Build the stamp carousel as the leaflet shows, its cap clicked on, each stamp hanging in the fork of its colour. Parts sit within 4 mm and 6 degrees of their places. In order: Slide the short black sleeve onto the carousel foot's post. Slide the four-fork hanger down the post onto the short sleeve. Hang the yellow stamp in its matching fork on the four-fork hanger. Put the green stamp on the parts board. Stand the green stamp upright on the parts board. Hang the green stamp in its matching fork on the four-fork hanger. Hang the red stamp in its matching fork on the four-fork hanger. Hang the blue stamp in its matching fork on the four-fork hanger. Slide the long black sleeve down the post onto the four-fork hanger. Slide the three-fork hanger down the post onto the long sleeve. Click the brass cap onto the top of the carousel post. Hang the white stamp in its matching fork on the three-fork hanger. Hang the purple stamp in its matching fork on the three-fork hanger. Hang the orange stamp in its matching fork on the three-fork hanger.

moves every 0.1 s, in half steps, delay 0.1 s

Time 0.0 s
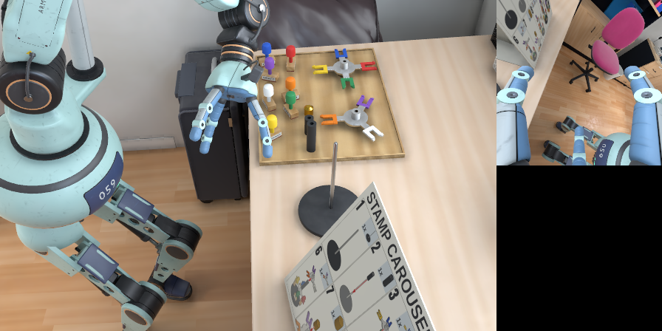C548 R477668408482555419402487513142t500418647i571541647m429541647e430570445

hold
B500503505
B501510516
B501518531
B501524542
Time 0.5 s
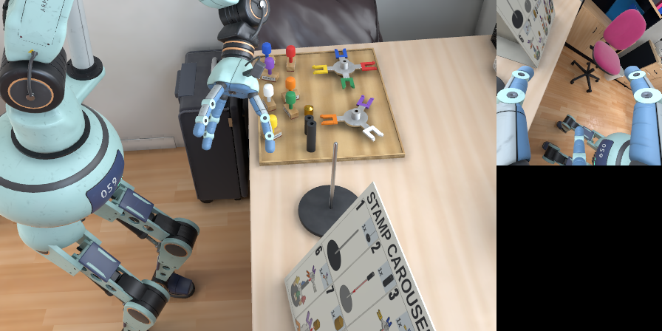C548 R480668415485556418401487509142t500418647i571541647m429541647e432570450

B501527546
B502525542
B501519532
B501510518
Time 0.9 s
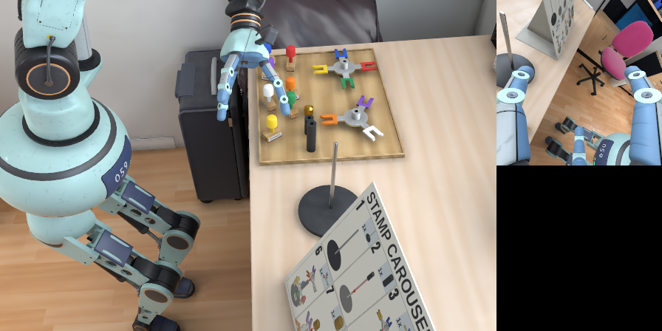C548 R487668436496555417401487496142t500418647i571541647m429541647e435570465

hold
hold
hold
hold
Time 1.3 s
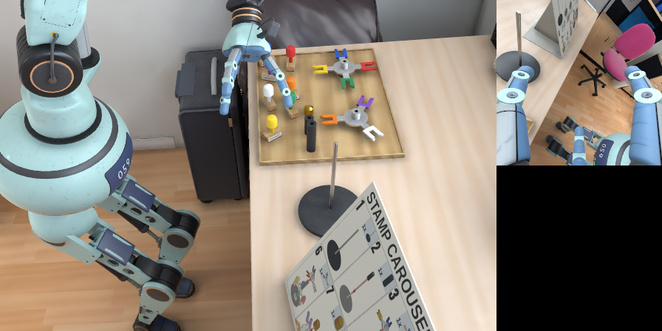C548 R487668437496555417401487495142t500418647i571541647m429541647e435570466

hold
hold
hold
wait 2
R500498500e493506498
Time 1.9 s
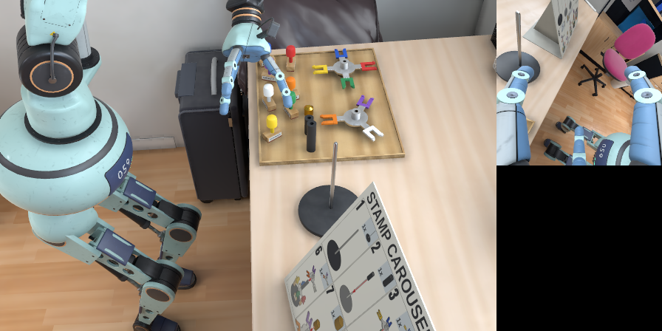C548 R487668437496555417401487495142t500418647i571541647m429541647e435570466

Re489510496
Re486512495
Re486512495
Re485516494
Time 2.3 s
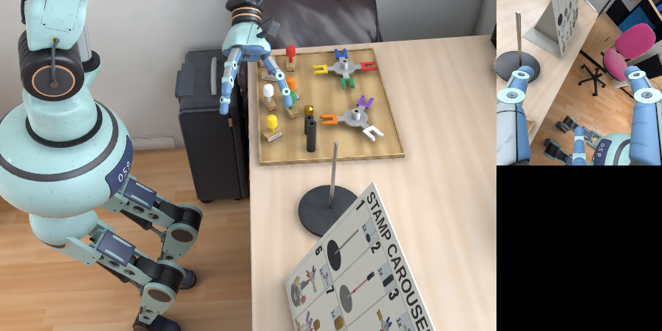C548 R487667437496556417401487495142t500418647i571541647m429541647e433571465

Re484520492
Re481522492
Re481524492
Re480526490
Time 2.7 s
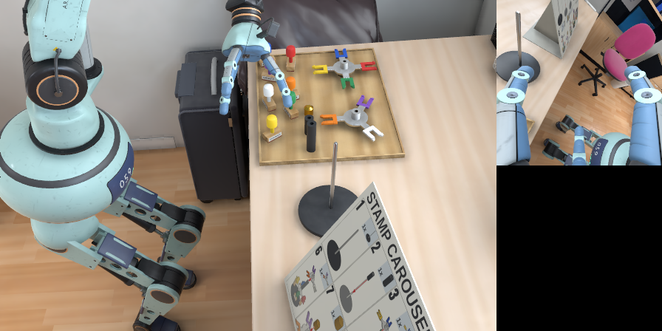C548 R487667437496556417401487495142t500418647i571541647m429541647e429577463

Re480528490
R500498500e479530489
Re480532488
Re480534488
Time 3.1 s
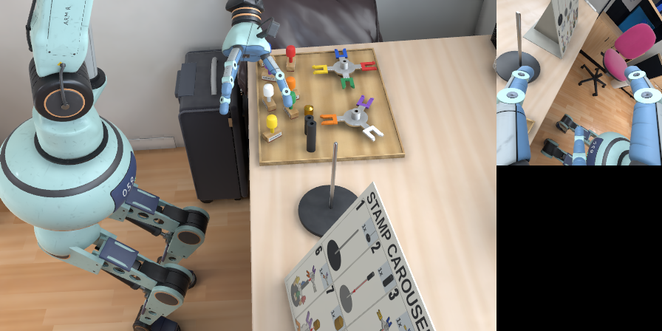C548 R487667437496556417401487495142t500418647i571541647m429541647e424583461

Re482536486
Re482536486
Re485536487
Re486538485
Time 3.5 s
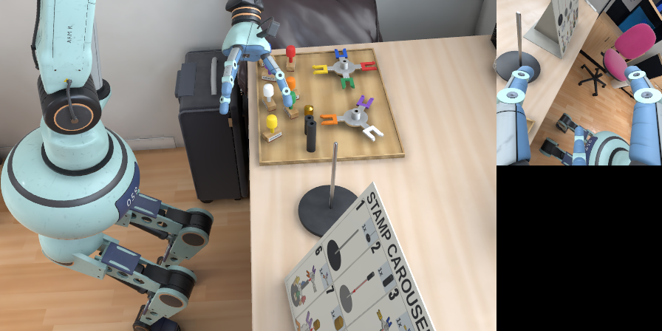C548 R487667437496556417401487495142t500418647i571541647m429541647e420591458

Re487540487
R500502500e489540486
Re490538487
Re492538486
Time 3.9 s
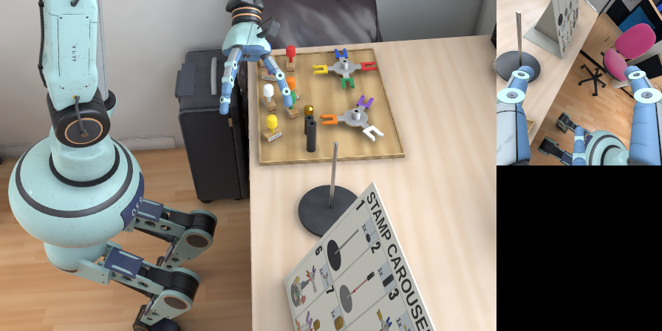C548 R487667437496556417401487495142t500418647i571541647m429541647e417599454

Re493538488
R503500500e494536489
Re497528492
Re496520495
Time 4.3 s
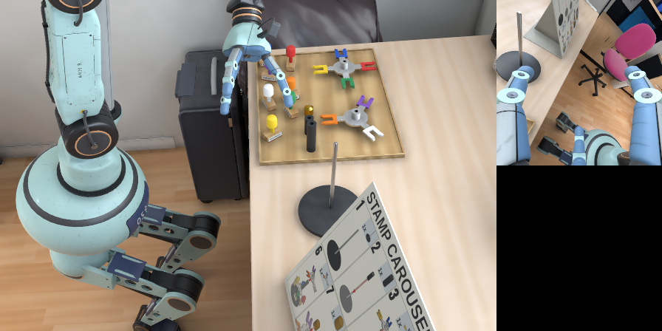C548 R487667437496556417401487495142t500418647i571541647m429541647e416605452

Re498514497
R500502500
Re499508498
hold
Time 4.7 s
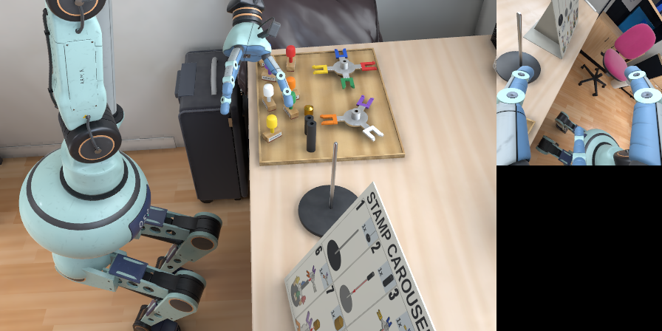C548 R487667437496555417401487496142t500418647i571541647m429541647e415609452

hold
hold
hold
R504504505502504499500t500505500i495497500m505497500
R509506508505510496500t500512500i490494500m510494500
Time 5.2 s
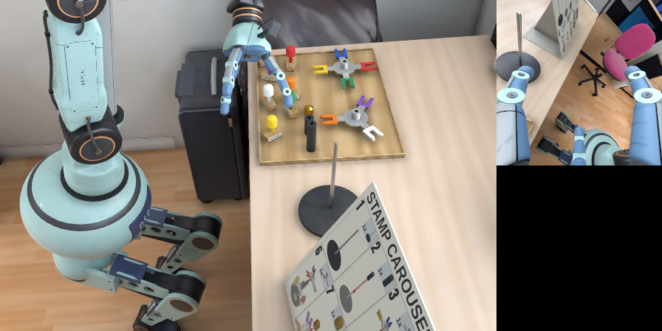C548 R487667437496555417401487496142t500418647i571541647m429541647e416610452

R514510512509518495500t500511500i490494500m510494500
R518514517512526493500t500509499i491495499m509495499
R522516521513530490500t500506500i491495500m509495500
R523516523514530489500t500505500i490495500m510495500
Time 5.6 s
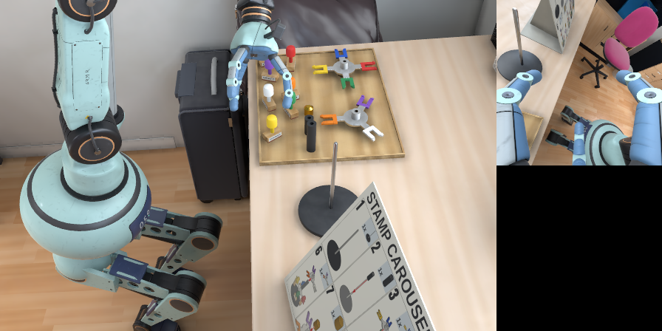C548 R490670440488561421401490508121t500431647i559534647m441534647e421611454

R523516523517532489500t500506500i490494500m510494500
R523518523517532489500t500507500i490494500m510494500
R523518523514532489500t500508500i490494500m510494500
R523518523514532489500t500508500i490494500m510494500
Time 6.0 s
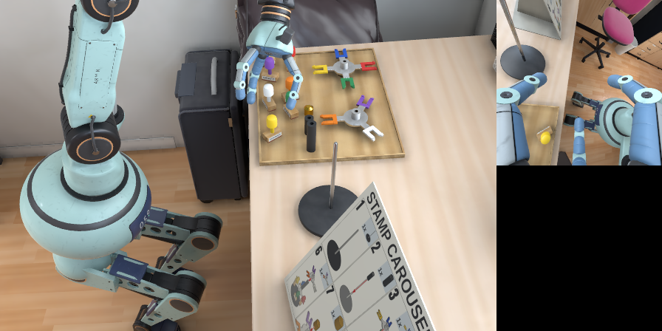C548 R494673445476571434405496530097t500439647i547527647m453527647e430614457

R523518523515534491500t500508500i490494500m510494500
R522518521515532491500t500509500i490494500m510494500
R520518520514532489500t500509500i489494500m511494500
R519516521516532488500t500511500i489494500m511494500
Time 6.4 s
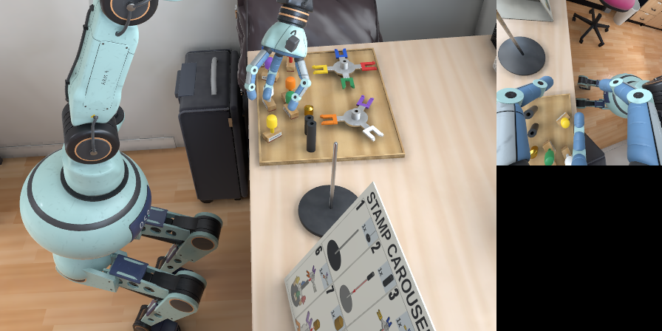C548 R499678451467579449415498552072t500449647i535520647m465520647e437617459

R520518520517532489500t500512500i494497500m506497500
R520518520517532489500t500512500i495497500m505497500
R519518518515532491500t500512500i497498500m503498500
R518514517514532489500t500503499i494497498m506497498
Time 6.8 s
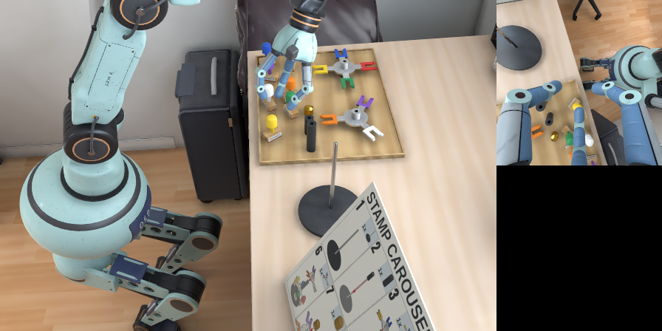C548 R504682456464588470432497573046t500465647i525515647m475515647e442620458

R518514517516532488500t500511496i483490493m517490493
R518516517517534489500t500504499i496497499m504497499
R517516515517534489500t500511497i490494496m510494496
R515514513514532489500t500497502i506503503m494503503
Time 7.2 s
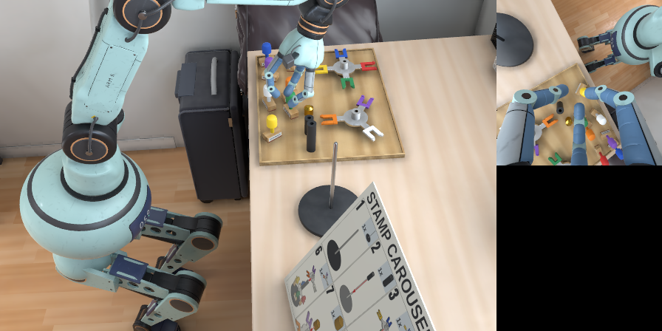C548 R508686461466593489451492587024t500474645i515509644m485509644e443621456

R513512513514532489500t500498502i508505503m492505503
R513512513517532489500
R513512510517532489500
R512512509515532491500
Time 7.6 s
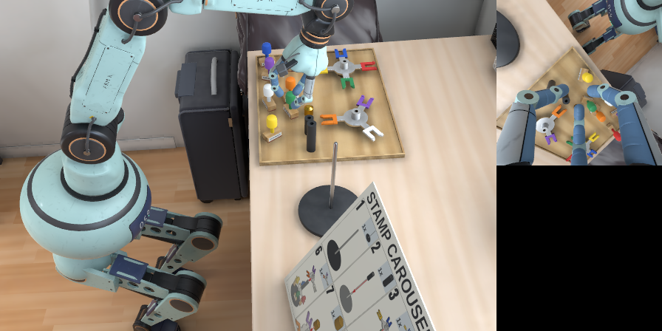C548 R511688464473596508473484595035t500473646i522513646m478513646e441619454

R509510508514532489500
R509510508516532488500
R508508507516534488500
R506508505515534491500
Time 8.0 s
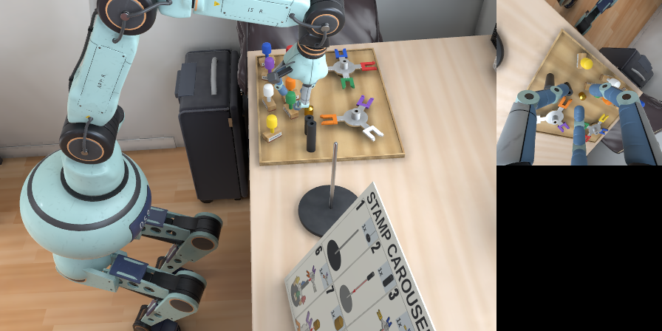C548 R513690466483596522491476597037t500473647i523513647m477513647e438618452

R506506505515532491500
R505506504514532489500
R502504503516532488500
R501504502517532489500
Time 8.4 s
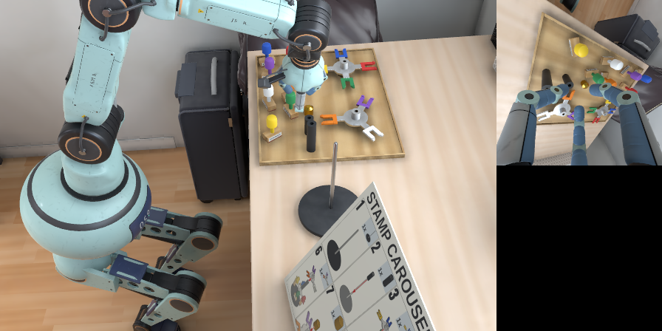C548 R515692468500593537515463592037t500473647i523513647m477513647e430614451

R501504502515532491500
R501504502514532489500
R502504503514532489500
R504506502515534491500
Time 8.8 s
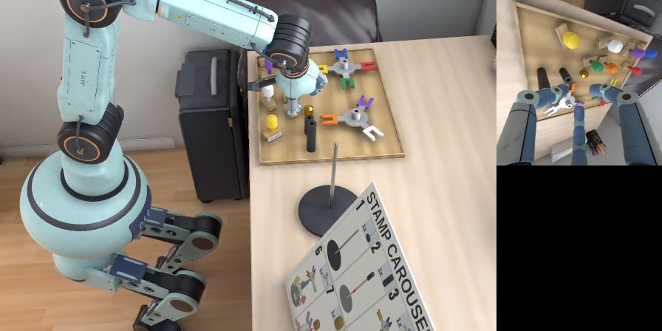C548 R516693468517587546533451581037t500473647i523513647m477513647e423611451

R508510507515530491500
R510512510513528490500
R514512512509522493500
R515512509506514495500
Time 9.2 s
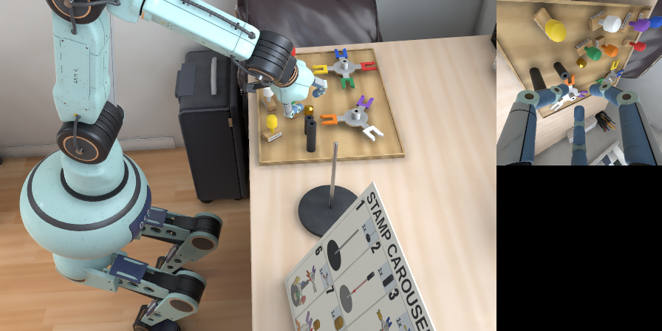C548 R518695470532581549544441568037t500473647i523513647m477513647e419610452

R509508505
hold
hold
hold
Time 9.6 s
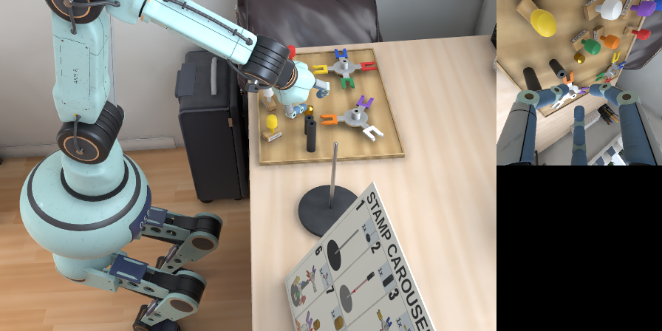C548 R520696471537579549547438563037t500473647i523513647m477513647e419610452

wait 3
R502516499
R502534499
R503550498
R503558498500502500500
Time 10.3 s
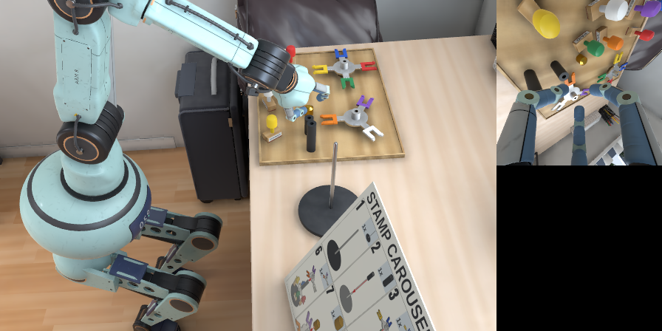C548 R520700471537579549547438563037t500473647i523513647m477513647e421611452

R502560499
R502554499
R500546500
R500536500
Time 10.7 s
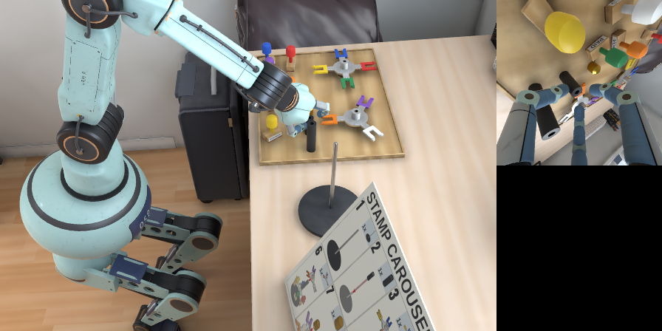C548 R521713471537579549548438563037t500473647i523513647m477513647e429614450

R500520500
hold
hold
Rt500505500i496497500m504497500
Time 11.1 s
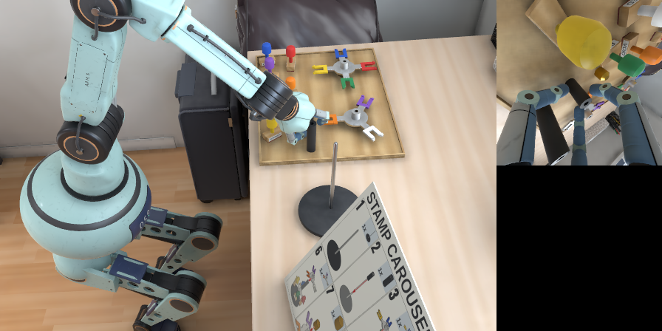C548 R521717471537579549548438563037t500473647i523513647m477513647e430614450

hold
Rt500505500i496497500m504497500
Rt500505500i495498500m505498500
Rt500505500i495498500m505498500
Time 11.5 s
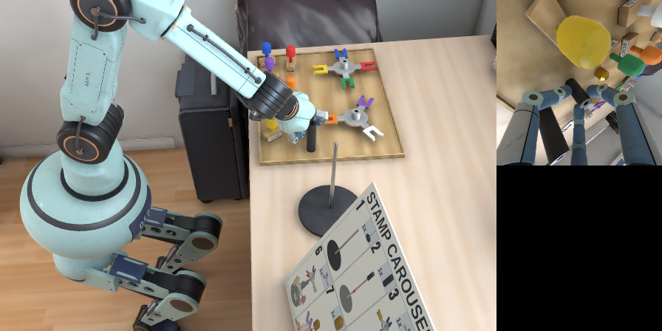C548 R521717471537579549548438563026t500479647i518510647m482510647e430614450

Rt500505500i495498500m505498500
Rt500501500i499499500m501499500
Rt500503498i495497497m505497497
Rt500506497i490494495m509495495
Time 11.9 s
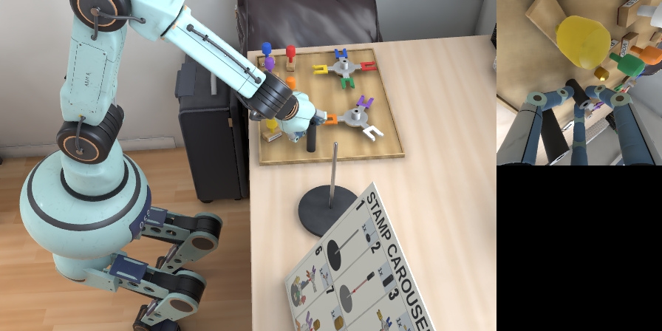C548 R521717471537579549548439563021t500482647i516509647m484509647e430614450

Rt500509496i488493494m511494494
hold
hold
R500486500
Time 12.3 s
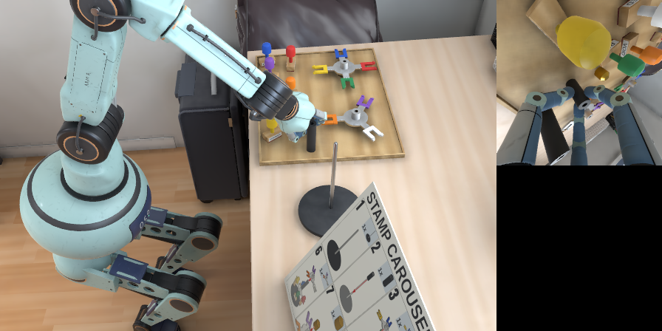C548 R521717471537579549548439563018t500483646i515508646m485508646e430614450

R500470500
R496446498500508500500
R492426493501516502500
R492412483501522502500t500506497i489495494
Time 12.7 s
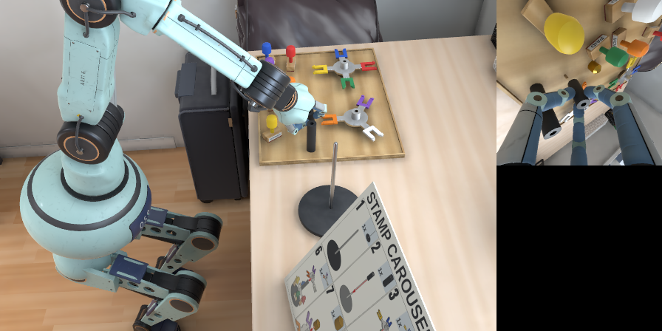C548 R520708470539579548550439561017t500484646i515508646m485508646e426612451

R495410471501526502500
R499412456501528504500
R502418443501528504500i489496495m511496495
R507428434500526503500
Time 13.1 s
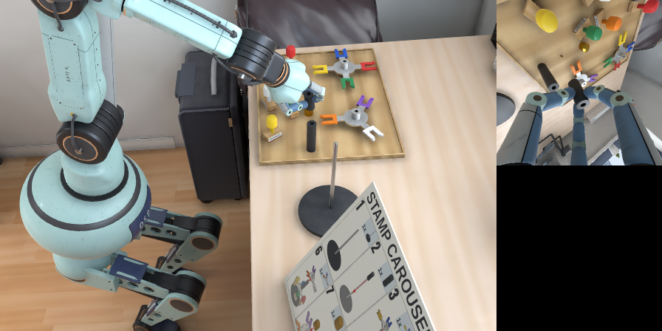C548 R519687461547580539564439547017t500484646i515508646m485508646e410608454

R509436427497526502500
R512442420497526502500
R512446417498524504500
R514450416498524504500
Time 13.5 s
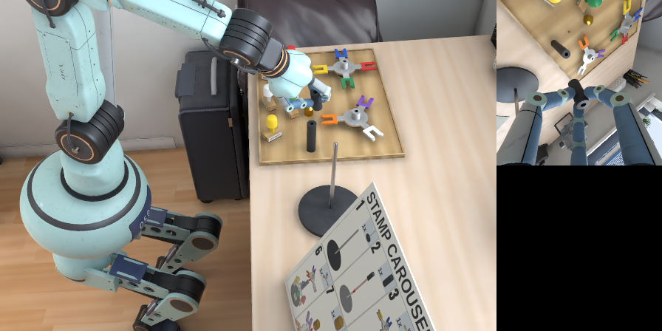C548 R522674443551581528573442535017t500484646i515508646m485508646e410608455

R517452414497524502500
R515454415496524501500
R515456415497526500500
R515460418498526501500m511497495
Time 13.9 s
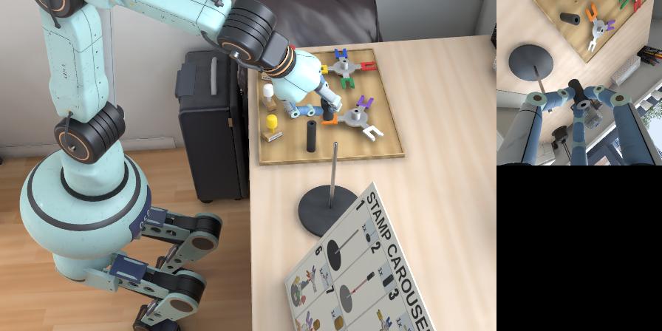C548 R525664427554582519579443524017t500484646i515508646m485508646e413609454

R514466426497524502500
R512474443496518501500
R507484467497510500500
R505492484499506498500
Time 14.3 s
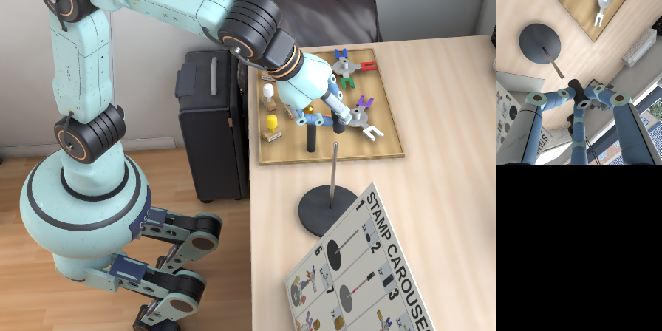C548 R527657412555583509582444512017t500484645i515508646m485508646e419610451

hold
R500500500
hold
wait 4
R500506500499500506500
